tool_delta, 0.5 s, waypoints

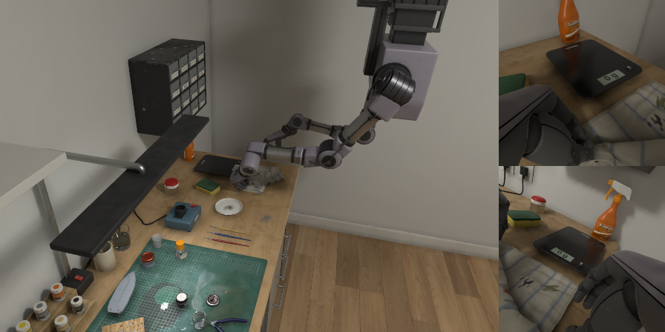R 136 897 1620, -13 96 -26, -98 -10 14, 28, tips 14 25 125, 22 68 125, 5 69 126, -13 68 122, -33 69 109. L 20 931 1413, 38 86 34, 85 -18 -49, 0, tips 14 -41 125, 20 -48 125, 5 -51 128, -11 -47 121, -28 -49 109. Base. Camera 960, 2 51 86, 100 -4 0

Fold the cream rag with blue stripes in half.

R500500500500500500501t500500500i500500500m500500500r500500500l500500500 L516481505500500501500t503485495i499509497m500509495r500500500l499499500 B487528493
